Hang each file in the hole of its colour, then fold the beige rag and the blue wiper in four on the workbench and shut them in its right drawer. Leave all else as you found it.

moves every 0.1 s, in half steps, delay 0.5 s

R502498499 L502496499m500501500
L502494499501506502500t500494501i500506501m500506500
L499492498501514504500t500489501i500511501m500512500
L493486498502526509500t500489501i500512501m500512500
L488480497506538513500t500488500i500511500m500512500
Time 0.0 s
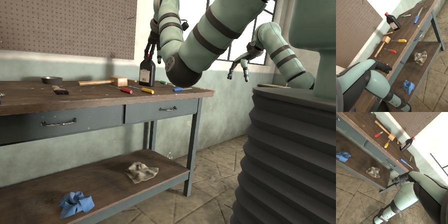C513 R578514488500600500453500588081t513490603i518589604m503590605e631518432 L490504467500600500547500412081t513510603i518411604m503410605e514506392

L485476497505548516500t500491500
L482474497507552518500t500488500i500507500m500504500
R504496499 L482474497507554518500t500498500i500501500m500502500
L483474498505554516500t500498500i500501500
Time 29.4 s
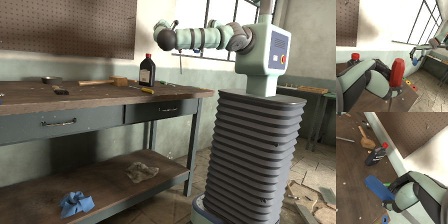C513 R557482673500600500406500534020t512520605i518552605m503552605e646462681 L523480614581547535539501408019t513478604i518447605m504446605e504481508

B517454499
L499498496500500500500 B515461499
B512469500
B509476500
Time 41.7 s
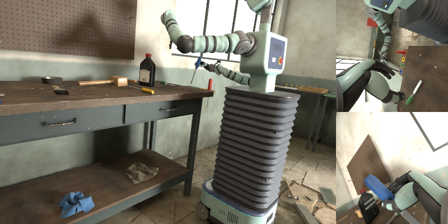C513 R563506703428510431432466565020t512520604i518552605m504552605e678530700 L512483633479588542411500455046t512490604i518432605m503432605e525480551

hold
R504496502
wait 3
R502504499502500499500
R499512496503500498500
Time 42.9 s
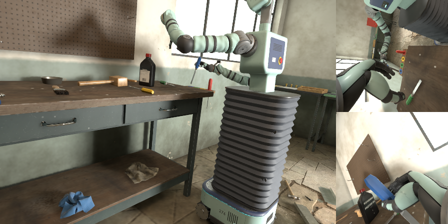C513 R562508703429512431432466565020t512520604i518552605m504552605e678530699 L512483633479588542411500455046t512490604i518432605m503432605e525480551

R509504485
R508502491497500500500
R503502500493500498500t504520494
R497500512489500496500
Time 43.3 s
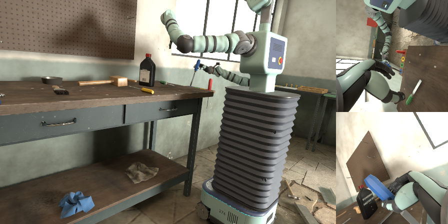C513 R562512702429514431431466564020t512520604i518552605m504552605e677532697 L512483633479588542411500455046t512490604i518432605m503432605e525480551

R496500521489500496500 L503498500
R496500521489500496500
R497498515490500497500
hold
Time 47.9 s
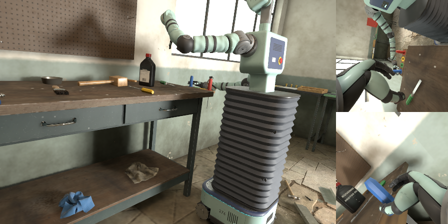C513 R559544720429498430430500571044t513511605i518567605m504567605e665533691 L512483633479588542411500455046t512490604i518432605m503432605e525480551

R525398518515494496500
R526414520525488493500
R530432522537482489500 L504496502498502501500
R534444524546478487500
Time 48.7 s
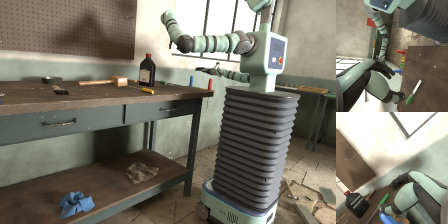C513 R572515732433508426426495567045t513510605i518568605m504568605e679522708 L512483633479588542411500455046t512490604i518432605m503432605e525480551

R533452519552474485500
R535454518552476485500
R535456518552476485500
R535456518550476483500
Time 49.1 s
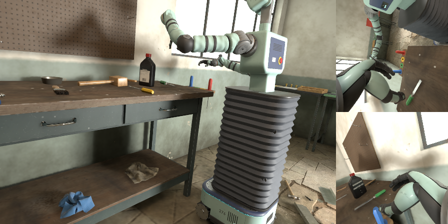C513 R580505738452548426413481545046t513510605i518568605m504568605e681504721 L512483634479589542410500456046t512490604i518432605m503432605e525480551

R535456518552476482500 L503496500501500502500
R535456518553476483500
R534460517549476484500 L504496499
R531462514544478485500
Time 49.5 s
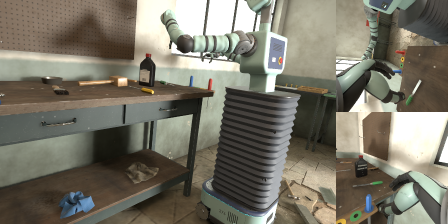C513 R588496743472579445404480520046t513510605i518568605m504568605e680490726 L512483633479589542410500456046t512490604i518432605m503432605e525480551

R524472511535484490500
R516482508522490493500
R510490503510494497500
hold
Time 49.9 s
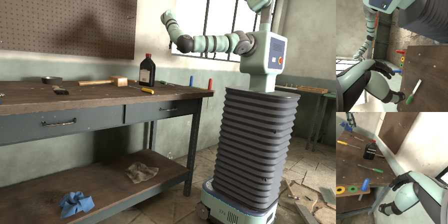C513 R595488749491597478401489495046t513510605i518568605m504568605e680478729 L512483634479588542410499456046t512490604i518432605m503432605e525480551

R504498499500500500500
hold
hold
hold
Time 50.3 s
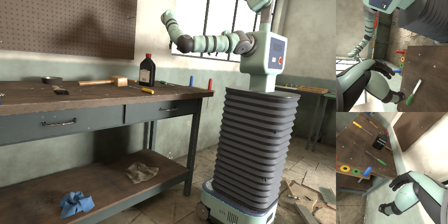C513 R600483752500600500401500483046t513510605i518568605m504568605e680473729 L512483633479588542410499456046t512490604i518432605m503432605e525480551

B502503504
B507513515
B513526530
B518538544
B522546555
B523552561
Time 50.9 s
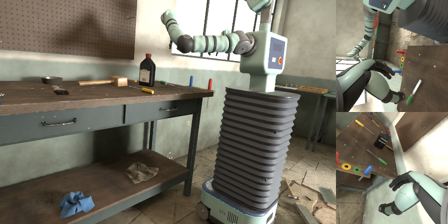C513 R600483752500600500402500483046t513510605i518568605m504568605e680473729 L512483633479588542410499456046t512490604i518432605m503432605e525480551

B523551559
B522546553
B518537543
B512525531
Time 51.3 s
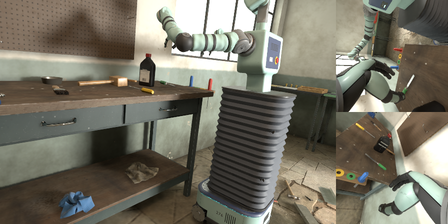C513 R573483741499600500404499472046t513510605i518568605m504568605e646473726 L498482615474588539415499447046t512490604i518432605m503432605e516480530

R505500503 B505512515
hold
hold
hold
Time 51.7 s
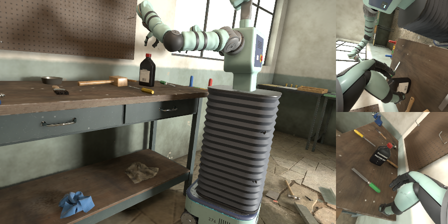C513 R525483717500600500410500456046t513510605i518568605m504568605e607473716 L473483579469588535426500433046t512490604i518432605m503432605e509480501

hold
L499500496
hold
hold
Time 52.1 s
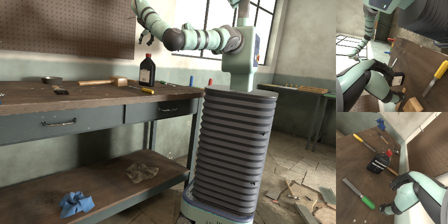C513 R516483709500600500412500452046t513510605i518568605m504568605e600473714 L470483570467588533429500430046t512490604i518432605m503432605e509480496

hold
hold
R500512500
R491534505
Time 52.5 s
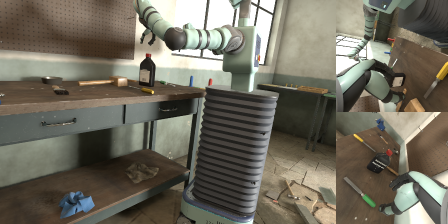C513 R518483710500600500412500453046t513510605i518568605m504568605e600473714 L471483571467588533429499430046t512490604i518432605m503432605e509480497

R482560509
R474582513
R473594514
R473600514
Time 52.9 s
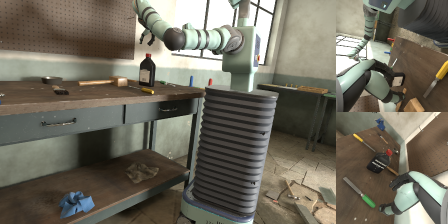C513 R517483710499600500412500453046t513510605i518568605m504568605e600474714 L471483571467588533429499430046t512490604i518432605m503432605e509480497

R473598514
R474588513
R482566509
R488542504
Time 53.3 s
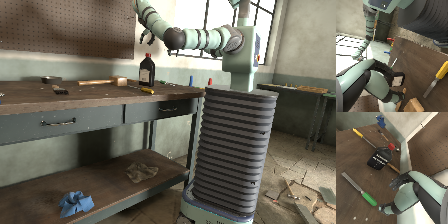C513 R512499713500600500412500453046t513510605i518568605m504568605e597483711 L471483571467588533429499430046t512490604i518432605m503432605e509480497

R496518501
hold
hold
hold
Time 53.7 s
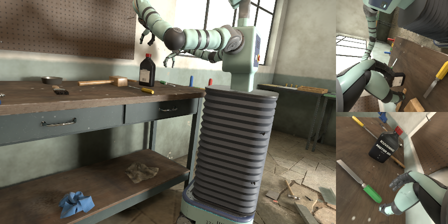C513 R506520716500600499412500453046t513510605i518568605m504568605e593492707 L471483571467588533429499430046t512490604i518432605m503432605e509480497

hold
R502496499
R500496497
hold
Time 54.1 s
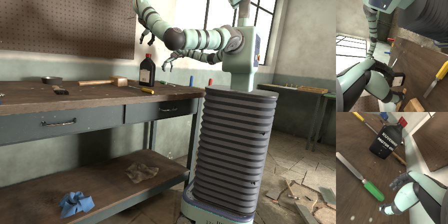C513 R505524717500600500412500453046t513510605i518568605m504568605e592493706 L471483571467588533429499430046t512490604i518432605m503432605e509480497

R500496497
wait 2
R500504490
R494512479
R488524466
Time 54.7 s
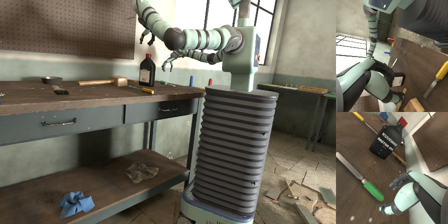C513 R505524717500600500412500453046t513510605i518568605m504568605e592493706 L471483571467588533429499430046t512490604i518432605m503432605e509480497

R484536457500498500500
R485544458
R488548466500498500500
R495548478
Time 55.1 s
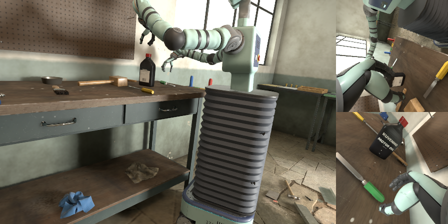C513 R504526715500600500412500453046t513510605i518568605m504568605e591494705 L471483571467588533429499430046t512490604i518432605m503432605e509480497

R500546490
R502540499
R502534499
R502524499
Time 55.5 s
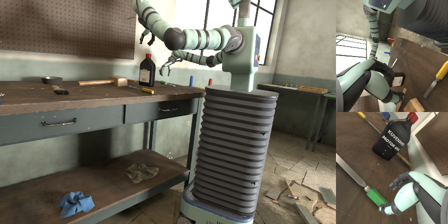C513 R500535707500600500413500452046t513510605i518568605m504568605e590499702 L471483571467588533429499430046t512490604i518432605m503432605e509480497

R503514498
hold
R502498499
hold
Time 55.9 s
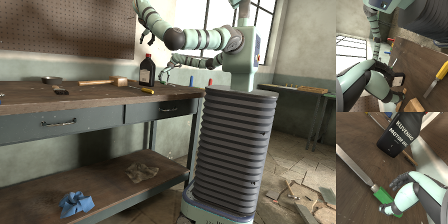C513 R500545706500600500413500451046t513510605i518568605m504568605e589504699 L471483571467588533429499430046t512490604i518432605m503432605e509480497

Rt500505500i500495500m500495500
hold
Rt500505500i500495500m500495500
Rt500504500i500496500m500495500
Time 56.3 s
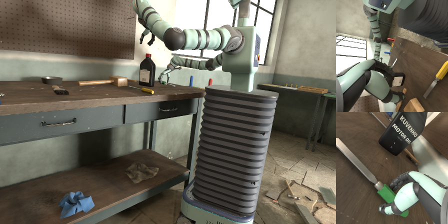C513 R500548706500600500413500451046t513510605i518568605m504568605e589504699 L471483571467588533429499430046t512490604i518432605m503432605e509480497

Rt500504500i500496500m500495500
Rt500504500i500496500m500495500
Rt500504500i500496500m500495500
Rt500505500i500496500m500495500
Rt500505500i500496500m500495500
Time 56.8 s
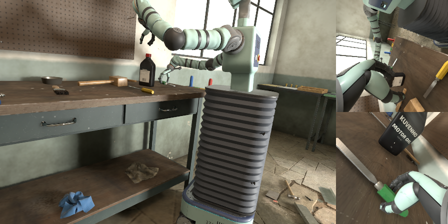C513 R500548706500600500413500451037t513514605i518564605m504564605e589504699 L471483571467588533429499430046t512490604i518432605m503432605e509480497

Rt500500499i500496500m500495500
Rt500499500i500496500m499500500
Rt500505499i500499500m500499499
Rt501515497i500496498m500497498
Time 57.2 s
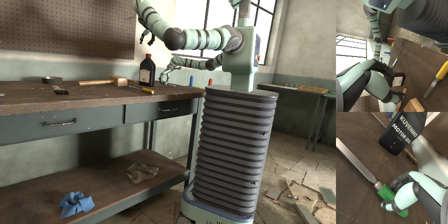C513 R500548706500600500413500451027t513519605i518559605m504557605e589504699 L471483571467588533429499430046t512490604i518432605m503432605e509480497

Rt502522494i500491497m500494498
Rt502522493i499488496m500492497
hold
Rt501519494
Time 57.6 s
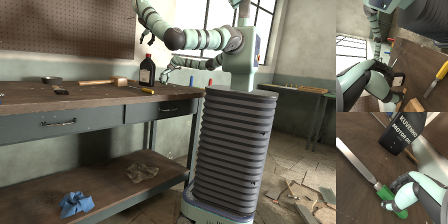C513 R500548706500600500413500451024t513518605i518555605m503555606e589504699 L471483571467588533429499430046t512490604i518432605m503432605e509480497

hold
hold
R503484498
R503470498
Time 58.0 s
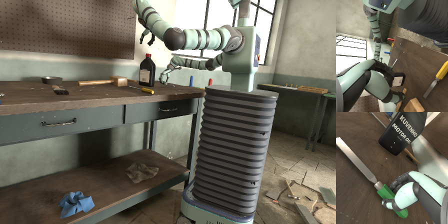C513 R500548706500600500413500451020t513523604i517555605m503555605e589504699 L471483571467588533429499430046t512490604i518432605m503432605e509480497

R502452499
R503432500502498499500
R507412499
R510398500500498500500
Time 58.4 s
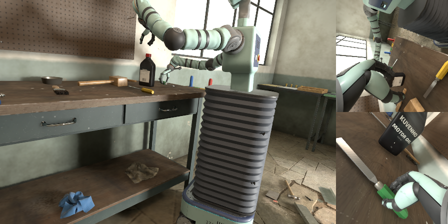C513 R500547706500600500413500451020t513522604i517555605m503555605e589504699 L471483571467588533429499430046t512490604i518432605m503432605e509480497

R512388503497496500500
R514382502499496498500
R514380502500496500500
R518382503500494500500
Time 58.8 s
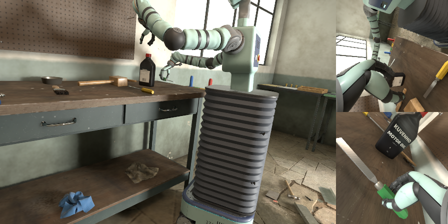C513 R500536706500600501413501451020t513522604i517555605m503555605e590498702 L471483571467588533429499430046t512490604i518432605m503432605e509480497

R535394508500488500500
R553408512500480500500
R571426518499472498500
R580442521499468498500
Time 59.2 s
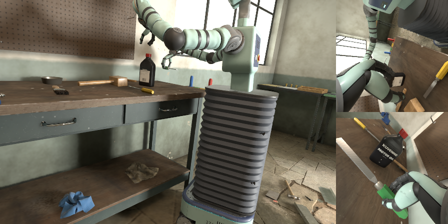C513 R503511706501600500414501449020t513522604i517555605m503555605e589486707 L471483571467588533429499430046t512490604i518432605m503432605e509480497

R568460518500472500500
R546476512500480500500
R524488504499490498500
hold
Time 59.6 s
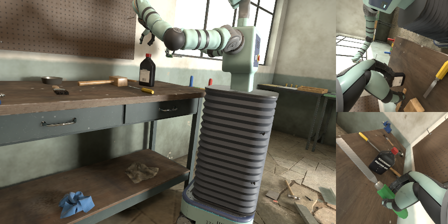C513 R511490708500600501421500439020t513522604i517555605m503555605e594475711 L471483571467588533429499430046t512490604i518432605m503432605e509480497

Rt500519494
R500496497
L503500498
L503514498
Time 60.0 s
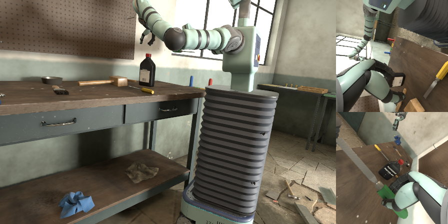C513 R524482712500600501433500426020t513522604i517555605m503555605e599472713 L471483571467588533429499430046t512490604i518432605m503432605e509480497

L500532497
L499558496
L498582494
L498596494
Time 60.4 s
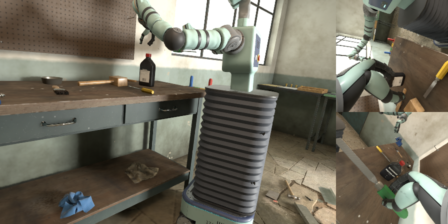C513 R524482712501600500433501426020t513522604i517555605m503555605e599472713 L471483571467588533429499430046t512490604i518432605m503432605e509481497

L499600496
L501598494
L501590494500500500500e523560510
L499566496e517546512
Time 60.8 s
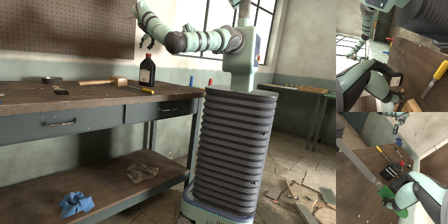C513 R524482712501600500433500426020t513522604i517555605m503555605e599472713 L471493571467588533429499430046t512490604i518432605m503432605e511489496

L500542497
L500520497
hold
hold
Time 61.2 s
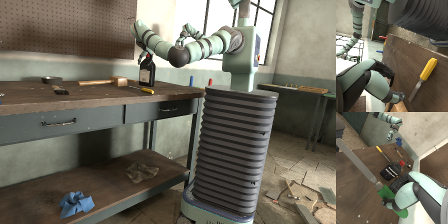C513 R524482712501600500433501426020t513522604i517555605m503555605e599472713 L470515570467588533429500430046t512490604i518432605m503432605e517503496

hold
hold
hold
L502496496
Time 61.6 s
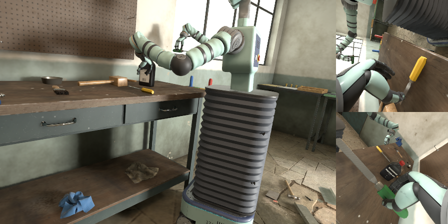C513 R524482712501600500433501426020t513522604i517555605m503555605e599472713 L470524570467588533429500430046t512490604i518432605m503432605e519506497

hold
L500498497
L500498497
hold
L502498499
L509508505
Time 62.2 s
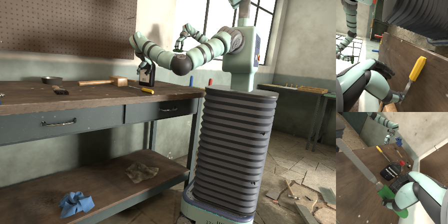C513 R524482712501600500433501426020t513522604i517555605m503555605e599472713 L470524569467588533429500430046t512490604i518432605m503432605e519506497

L517520512
L523536520502500499500
L528552526
L525560521
L516560513
L508554504
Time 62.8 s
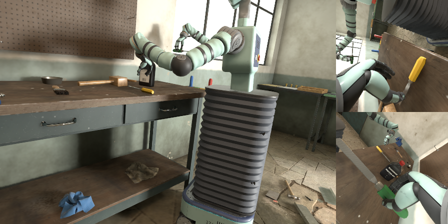C513 R524482712501600500433501426020t513522604i517555605m503555605e599472713 L471526571467588533429500430046t512490604i518432605m503432605e519508497

L503546498
L502532499e511520514
L502518499e507514512
hold
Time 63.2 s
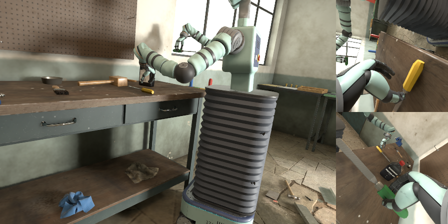C513 R524482712501600500433501426020t513522604i517555605m503555605e599472713 L476539576467588534429500430046t512490604i518432605m503432605e524516500

hold
Lt500497500i500503500m500503500
Lt500495500i500505500m500505500
Lt500495500i500505500
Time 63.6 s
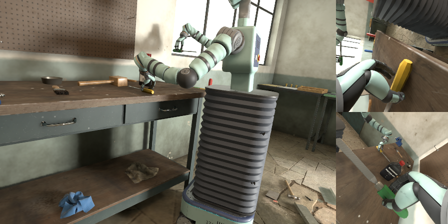C513 R524482712501600500433501426020t513522604i517555605m503555605e599472713 L476547576467588534429501430046t512490604i518432605m503432605e527521502

Lt500495500i500505500m500505500
Lt500496500i500505500m500505500
Lt500496500i500505500m500505500
Lt500496500i500505500m500505500
Lt500496500i500506500m500505500
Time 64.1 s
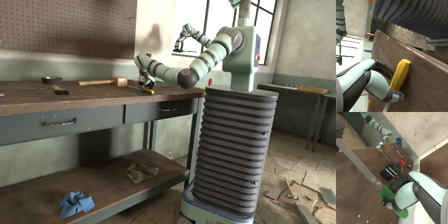C513 R524483712501600500433501426020t513522604i517555605m503555605e599472713 L476547576467588534429500430040t513487604i518435605m503435605e527521502

Lt500496500i500506500m500505500
Lt500498500i500501500m500505500
Lt500501500m500505500
Lt500498499i500503499m501500500
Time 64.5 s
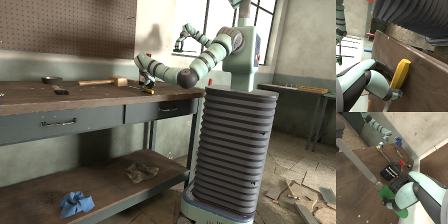C513 R524482712501600500433501426020t513522604i517555605m503555605e599472713 L476547576467588534429500430029t513482604i518441605m503441605e527521502

Lt501489498i500508498m500501499
Lt502481495i499513496m500503498
Lt502478493i499515495m500506497
hold
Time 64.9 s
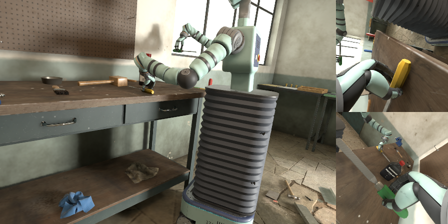C513 R524482712501600500433501426020t513522604i517555605m503555605e599472713 L476547576467588534429500430024t513481605i518444606m503445605e527521502

Lt502480494m500507497
hold
hold
L500488497
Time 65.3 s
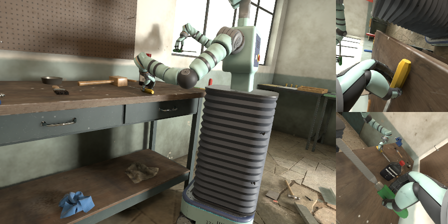C513 R524483712501600500433501426020t513522604i517555605m503555605e599472713 L476547576467588534429500430021t512479604i518445605m503446605e527521502

L502472499
L500450500500498497500
L501430502498496491500t502486497i500511497m501504499
L503412508499488480500t502484496i500512497
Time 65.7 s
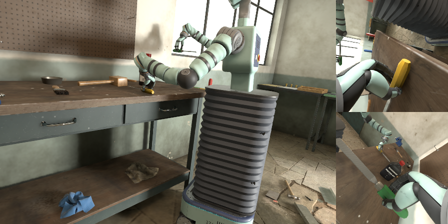C513 R524482712501600500433500426020t513522604i517555605m503555605e599472713 L476547576467588534429500430020t512479604i518445605m503446605e527521502

L506400513498478468500t502482495i499513496m501505499
L507392518498474458500t502479494i499514495m500506498
L505390519498470456500e456436509
L506398521498468453500
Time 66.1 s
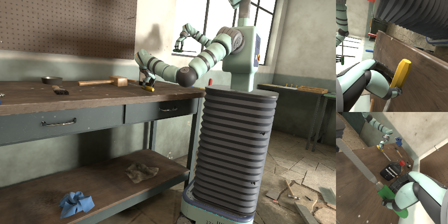C513 R524482712501600500433501426020t513522604i517555605m503555605e599472713 L476540576469589533429501429020t512479604i518445605m503447605e523515500

L509410524497468451500t501490496i500508498m500504499
L511426527497468451500m500503499
L511452524500474462500t499507504i500496503m500501502
L506480511501488482500t500506504i500499502
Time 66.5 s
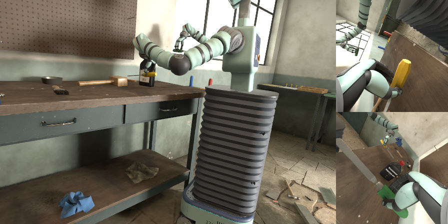C513 R524482712501600500433501426020t513522604i517555605m503555605e599472713 L477518579487595527445516418013t513474604i518449605m504448605e513501500

Lt500504503i500500502m500501502
Lt500498501i500503501m500504501
L502500496500500503500t500505500i500494500m500495500
L502508493500504510500t500511500i500488499m500488500
